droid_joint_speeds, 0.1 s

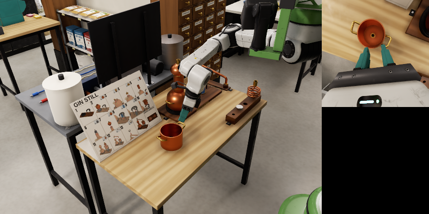R joints 39 81 -104 117 -121 74 66, 734 146 164, 30 10 -95, 31 -95 -1, 35. Torso joints 436. Base. Camera 278 1081 921, 43 -71 -56, -87 -50 -4

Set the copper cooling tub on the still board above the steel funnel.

[-0.38, -0.07, -0.02, -0.34, -0.04, -0.29, -0.53, 0.63, 0.000, 0.000, 0.000, 0.00]
